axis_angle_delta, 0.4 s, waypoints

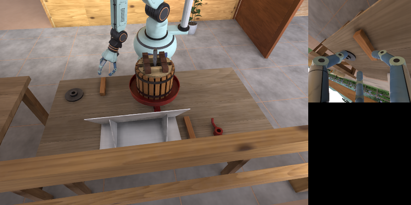R 217 -367 106, 26 -49 -83, 86 51 -4, 67, tips 0 -42 147, 36 21 147, -36 21 147. Base. Camera 1093 -151 809, -64 8 -76, 11 99 2

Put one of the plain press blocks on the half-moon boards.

position: 1.1 -2.9 -3.4; rotation: 0.76 0.65 -0.03 26.9; gripper: 6.8; thumb: 0.0 0.0 0.0; index: 0.0 0.0 0.0; middle: 0.0 0.0 0.0
base: 0.0 0.0 0.0
